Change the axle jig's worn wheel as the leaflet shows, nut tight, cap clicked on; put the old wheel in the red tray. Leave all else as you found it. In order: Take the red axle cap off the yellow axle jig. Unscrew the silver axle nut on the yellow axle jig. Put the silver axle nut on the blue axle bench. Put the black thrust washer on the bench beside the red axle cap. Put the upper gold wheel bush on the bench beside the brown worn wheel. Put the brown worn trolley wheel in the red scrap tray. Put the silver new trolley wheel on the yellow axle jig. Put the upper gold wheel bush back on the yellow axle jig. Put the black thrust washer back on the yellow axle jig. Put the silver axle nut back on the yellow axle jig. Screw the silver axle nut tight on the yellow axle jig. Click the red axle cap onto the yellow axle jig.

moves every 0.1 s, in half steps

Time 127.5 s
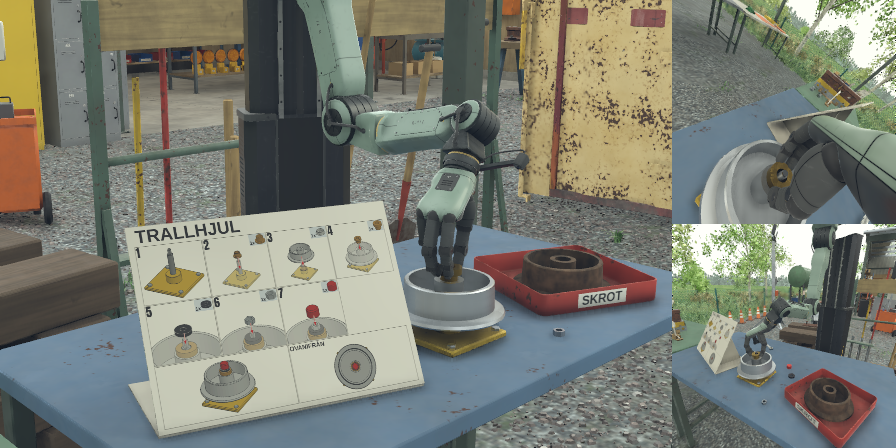C515 R551619644500600500444500417036t520528648i530583650m508584650r487551567e509569737

R500518500
R500510500t500514497i500493498m499492497
hold
hold
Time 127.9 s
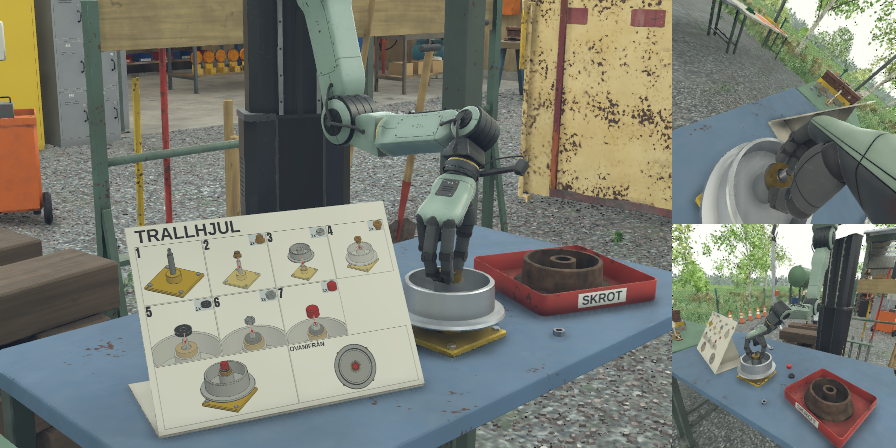C515 R551621643500600499444499417036t519528648i531582649m508583649r487551567e509569737

Rt500507499i499497500m500496500
Rt501500500i499500500m501500500
Rt501500500i500501500m500501500
Rt501500500i500501500m500501500
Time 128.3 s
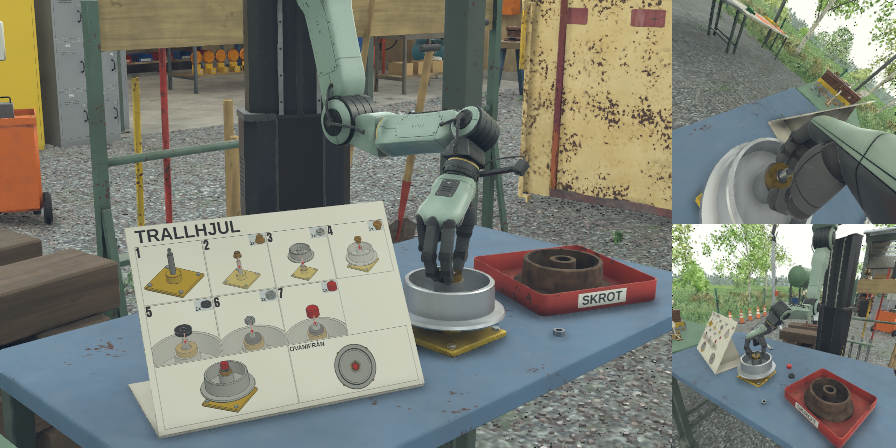C515 R551621644500600499444499417038t519526649i531583650m508583649r487551567e509569737

Rt500500499i500501500m500502501
R499500502t500499500i500502500m500502501
R499486502t500496500i500505500m500507501r500500501
R500468500t500492500i500509500m500511501r500498506
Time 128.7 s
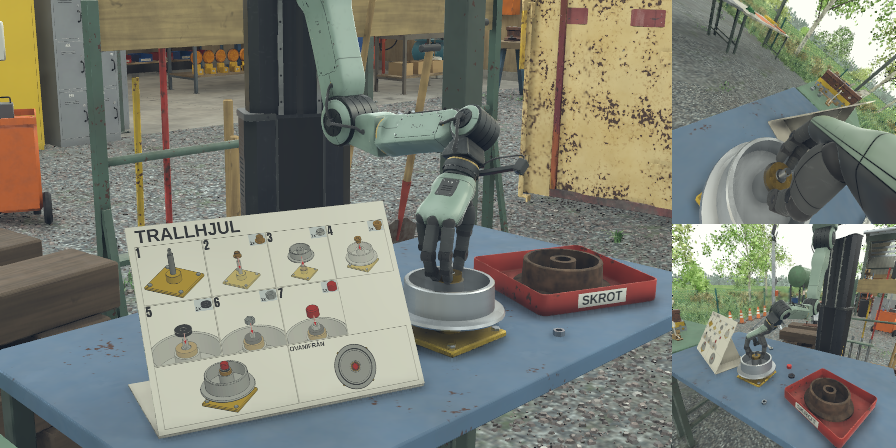C515 R551620644500600499444500417043t519524648i531585650m508587649r487551567e509569737

R500446500t500494500i500508500m500508500
R500436500m500503500r500499507
R500446500r500499507
R500462500
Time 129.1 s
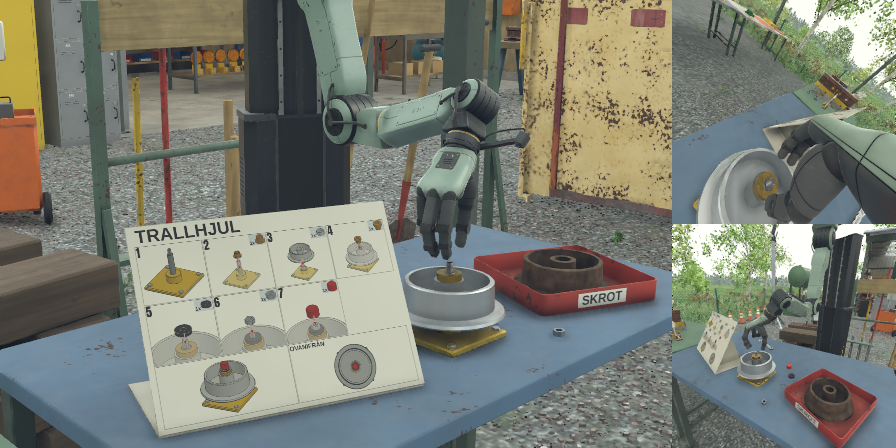C515 R551608644501600499444500417056t519518648i531593650m508594650r487549576e510569736

R500480500
Rr500500501
Rr500500501
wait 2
Rt500497501i499505501m500495498
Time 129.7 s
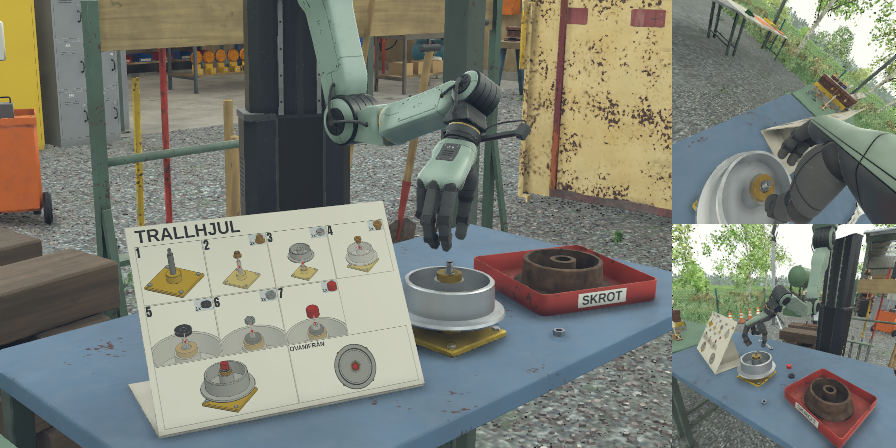C515 R551606644500600500444500417056t519518648i531593650m508594650r487548580e510569735

Rt500487502i496515502m498476485
Rt500477501i494525501m499462462
Rt500475498i493523498m500469452
Rt500482497i492515496m502484463
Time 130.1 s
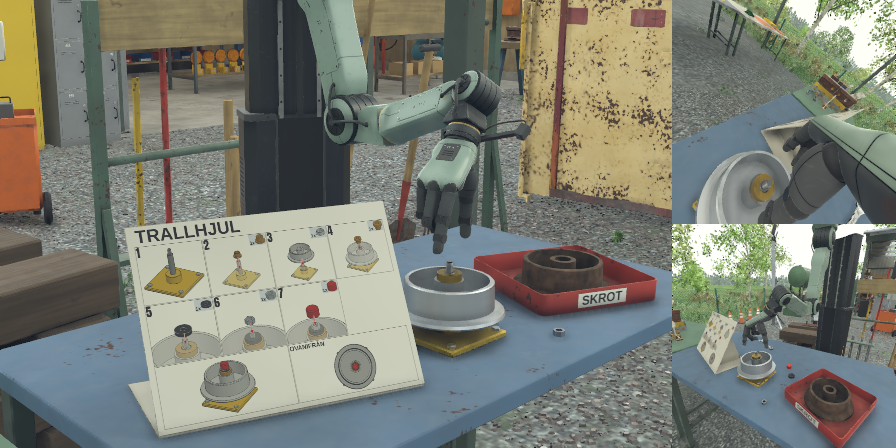C515 R551606644500600500444500417073t519496650i525619651m507556612r487548580e510569735

Rm501499481
Rm500499490
Rm500500495
R500496500t500502501i500498501
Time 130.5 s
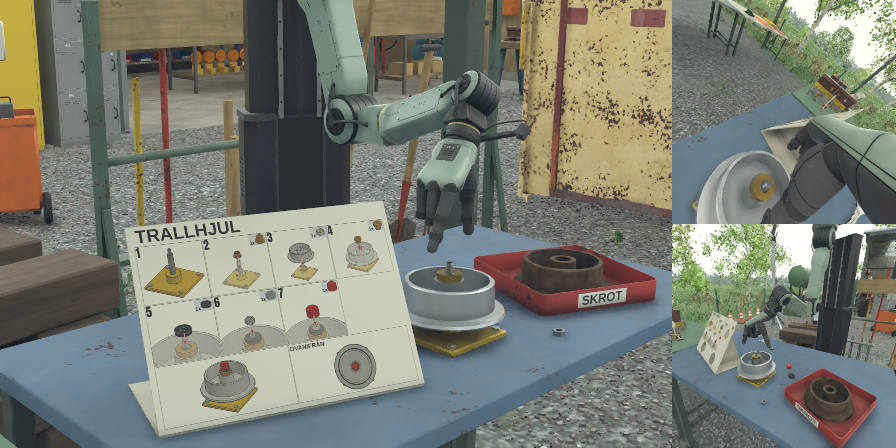C515 R551606644500600500444500417082t519487647i519623649m508553590r487548580e510569735

R502482501t500505501i500494501
R502468507t500508501i500491501
R511478536499500502500t500510501i500490500
R520500567t500510501i500490500
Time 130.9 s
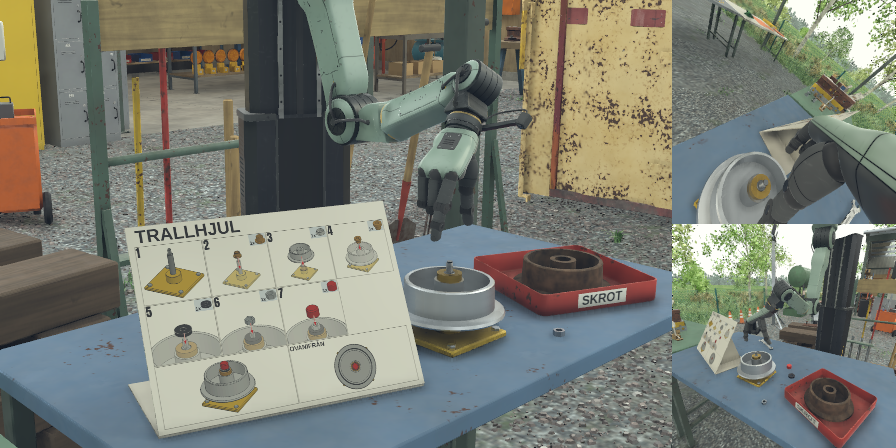C515 R552601647500600499444499417070t519494648i519613650m508553590r487548580e510569737

R527516590i500490500
R531524598499500502500t500504498i500490497
R532526601t500503498i500490491
R530528600500500503500t500506499i501490486
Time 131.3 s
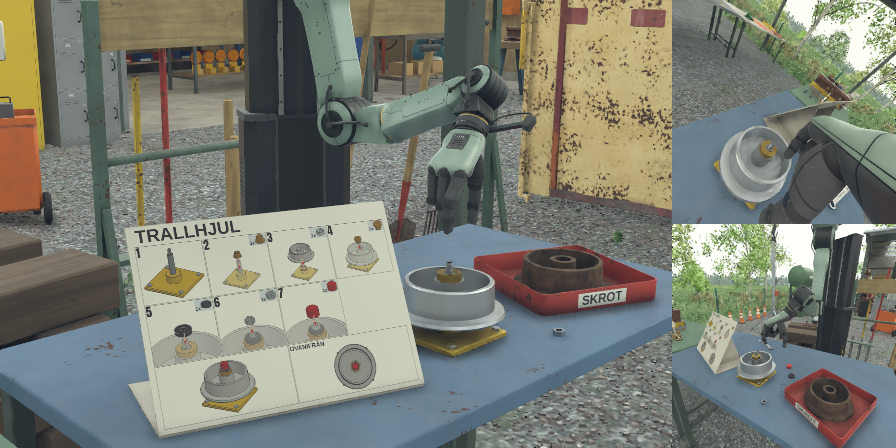C515 R558605668499600497444497417054t519503649i520599646m508553590r487548580e506571747

R528536593t500508499i502491484
R525544584t500509495i501496492
R521558566t501510488i501497495
R517572548t502511482
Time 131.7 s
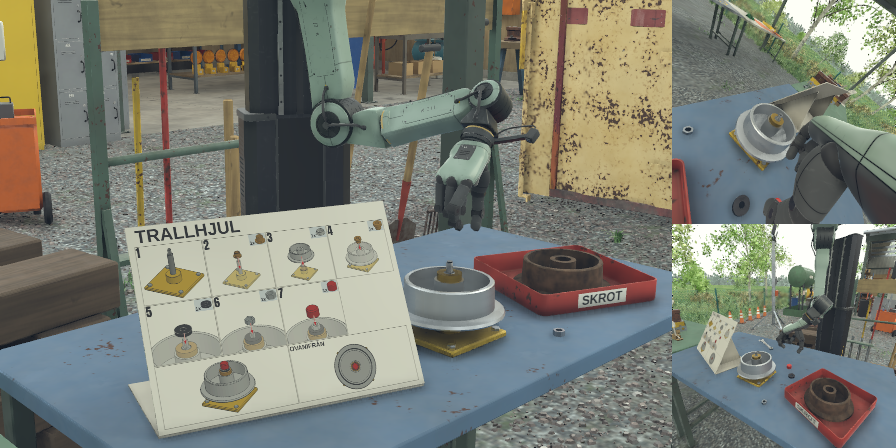C515 R563615686498600497444496417037t520515643i522590632m508553590r487548580e502573753

R508588529500500500500t501509490i500499499
R505598514500498500500t500510499i501491497m500500497r500500498
R501596506t500500498i500501500m500500499r499500500
R500586503501500498500t500499499i500499500r500500501
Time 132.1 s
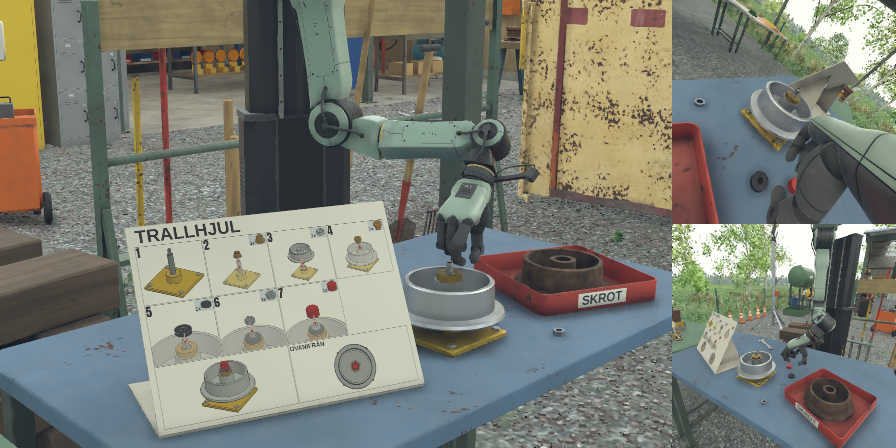C515 R565636690497600497445496417024t521526634i523584629m508553588r486548579e501573754

R500566500t501498495i499505501m500500501r500500501
R500544500m500500501
R500522500
hold
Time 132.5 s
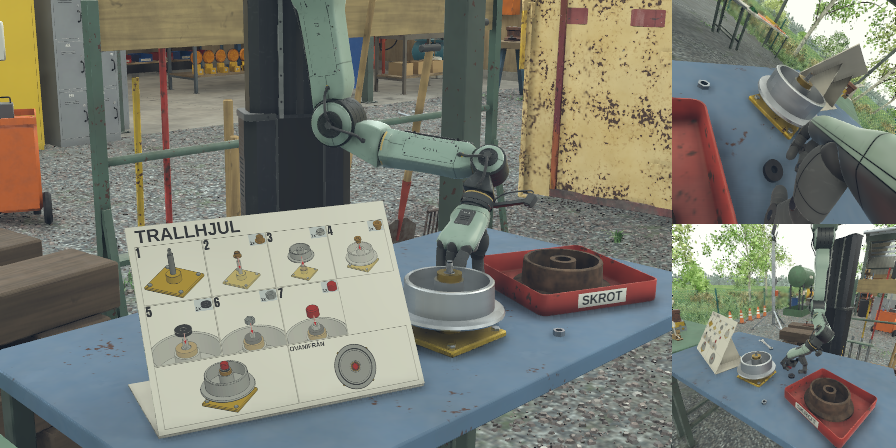C515 R565646690497600497445496417028t522524629i522589630m508553589r486548580e502572753

hold
hold
hold
R498512489
R498526479
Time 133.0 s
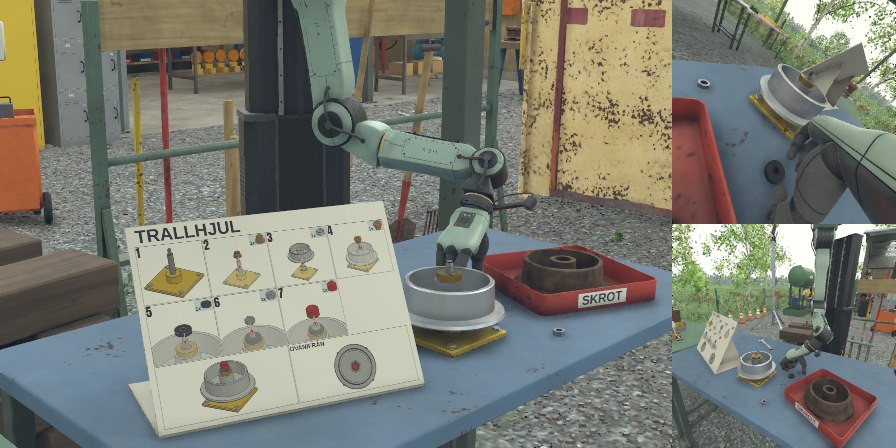C515 R565648689498600497445496417028t522524629i522589630m508553590r486548580e503572753

R500530483
R502528494
R500518500
hold
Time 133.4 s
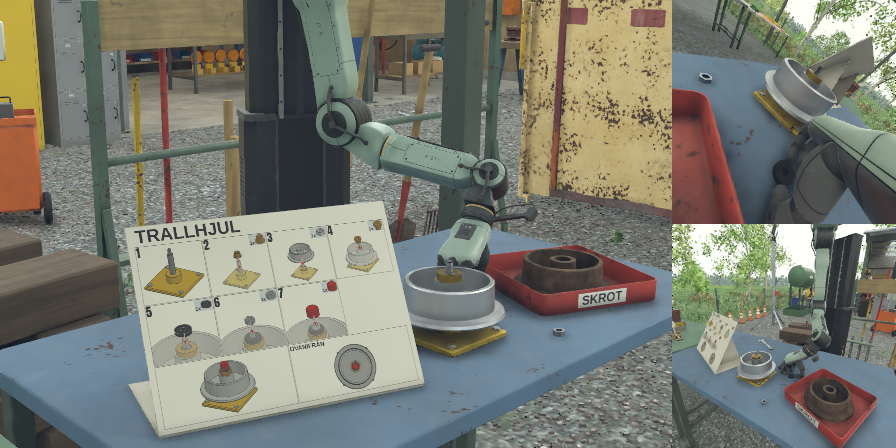C515 R565653687498600497445496417027t521524628i522589630m508553590r486548580e505572752

hold
R497504500500500500500t500503500i500497500
Rt501507500i501493500
Rt500510500i501490500
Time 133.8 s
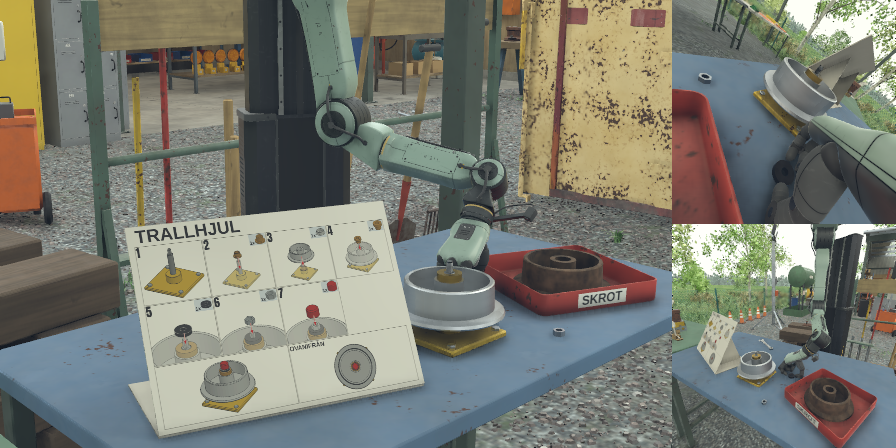C515 R565653687498600497445497417021t522528628i523584630m508553590r486548580e505572752

Rt500510501i501489501
Rt500505501i500497501
Rt501498499i501498498m500500499r500500499
Rt501502497i501494496m500500496r500500496
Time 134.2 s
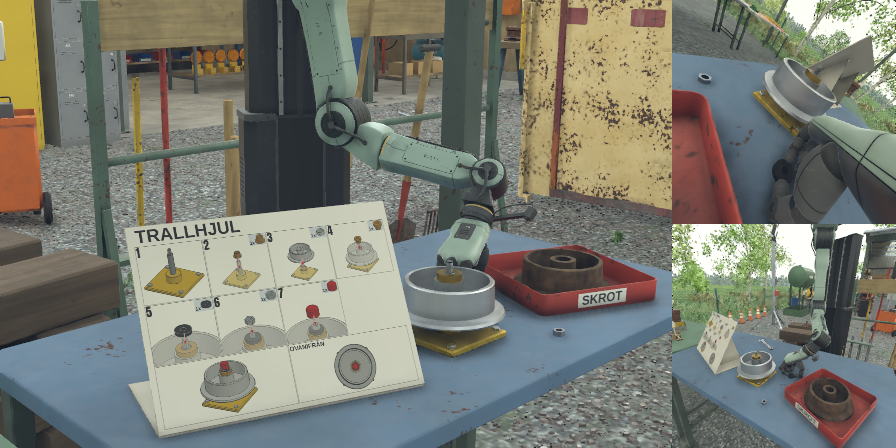C515 R565653687498600497445497417017t522531628i523581630m508553589r486548579e505572752

Rt501506497i502490496
Ri501492497m500500496r500500496
R499500502t501509498i502489497m500500496r500500497
R499486502m500500496r500500497
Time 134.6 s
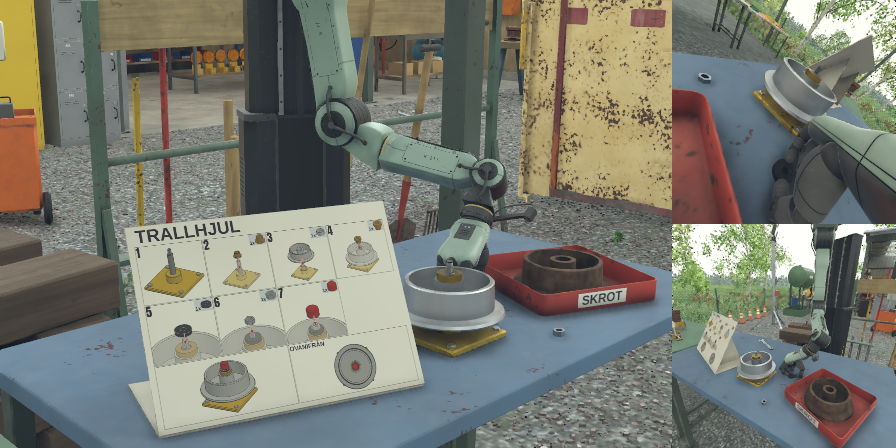C515 R565652687498600497445497417016t523532628i523580630m508553583r486548574e505572752

R499468502t501509497i502488496m500500496r500501497
R500458500t501510496m500500496r500501497
R500456500
R500456500m500500497r500501497
